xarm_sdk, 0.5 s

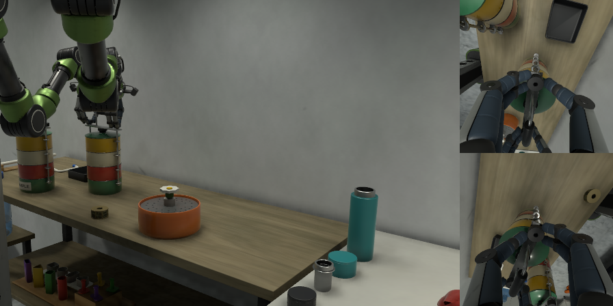R 568 275 1066, 0 0 -100, -87 -50 0, 22, tips 0 -23 145, 12 17 147, -12 15 146. L 567 423 1065, 0 -1 -100, 100 10 0, 20, tips 0 20 146, 12 -16 147, -12 -18 147. Base. Camera -539 -1051 1322, 79 58 -21, 60 -80 2
right.set_servo_cartesian([567.8, 274.8, 1065.6, 179.8, -0.1, -60.1])
right.set_gripper_position(148)
right.move_thumb(0.0, -22.8, 145.0)
right.move_index(11.5, 17.3, 147.0)
right.move_middle(-11.5, 15.2, 146.1)
left.set_servo_cartesian([566.6, 422.7, 1065.4, -179.7, 0.5, 95.5])
left.set_gripper_position(138)
left.move_thumb(0.0, 20.2, 145.6)
left.move_index(11.5, -16.4, 146.6)
left.move_middle(-11.5, -18.4, 147.3)
base.move(0.0, 0.0, 0.0)

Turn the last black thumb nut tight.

right.set_servo_cartesian([569.0, 273.4, 1065.6, 179.8, -0.2, -82.0])
right.set_gripper_position(18)
right.move_thumb(0.0, -13.9, 142.0)
right.move_index(11.5, 9.8, 144.1)
right.move_middle(-11.5, 10.1, 144.0)
left.set_servo_cartesian([567.3, 422.1, 1065.6, -180.0, 0.2, 73.7])
left.set_gripper_position(17)
left.move_thumb(0.0, 8.3, 141.6)
left.move_index(11.5, -7.3, 143.6)
left.move_middle(-11.5, -7.4, 143.2)
